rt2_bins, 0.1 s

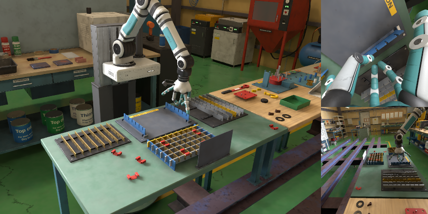R 501 106 78, -15 4 -99, 0 100 4, 16, tips 0 -15 147, 112 -36 130, 10 13 147, -9 13 147, -112 -36 130. Base. Camera 1586 -851 703, -73 55 -41, 59 81 3

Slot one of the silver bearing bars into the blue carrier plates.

0 132 145 131 127 125 127 230 128 128 128 128 128 128 128 128 128 128 128 128 128 128 128 128 128 128
